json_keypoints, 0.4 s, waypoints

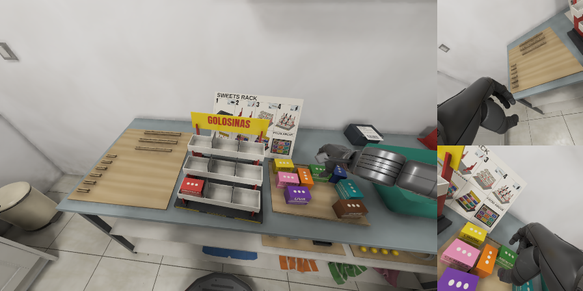R 483 -321 168, 20 -2 -98, 97 -12 20, 35, tips 15 12 124, 15 81 125, 6 44 74, -10 40 66, -21 39 60. L 167 479 292, 0 0 -100, -96 -29 0, 18, tips 13 -29 124, 21 -62 125, 4 -62 125, -10 -40 66, -22 -39 60. Base. Camera 85 8 611, 73 7 -68, 9 -100 0
{"right": {"points": [458.8, -318.8, 285.7, 456.4, -317.6, 162.6, 510.0, -324.0, 173.8], "thumb": [15.2, 12.3, 124.1], "index": [14.9, 81.1, 125.3], "middle": [6.0, 43.6, 73.9], "ring": [-9.9, 40.1, 66.0], "little": [-21.1, 38.9, 59.7]}, "left": {"points": [166.8, 479.1, 411.8, 148.3, 473.9, 291.8, 185.0, 485.0, 291.8], "thumb": [13.4, -28.9, 124.4], "index": [21.3, -62.4, 125.2], "middle": [4.4, -62.1, 125.2], "ring": [-10.0, -40.1, 66.1], "little": [-21.6, -39.2, 60.1]}, "base": [0.0, 0.0, 0.000]}

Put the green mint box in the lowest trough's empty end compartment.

{"right": {"points": [501.9, -384.9, 250.9, 498.3, -384.4, 127.8, 551.7, -391.0, 138.5], "thumb": [14.3, 11.4, 124.1], "index": [14.9, 81.4, 125.3], "middle": [6.0, 43.5, 73.2], "ring": [-10.0, 40.4, 64.9], "little": [-21.5, 39.9, 58.4]}, "left": {"points": [167.2, 478.9, 411.5, 148.3, 474.3, 291.6, 185.0, 485.0, 291.5], "thumb": [14.0, -28.9, 124.5], "index": [21.4, -62.4, 125.2], "middle": [5.7, -63.2, 125.2], "ring": [-9.8, -40.2, 66.6], "little": [-21.4, -39.3, 60.1]}, "base": [-0.1, 0.3, 0.000]}
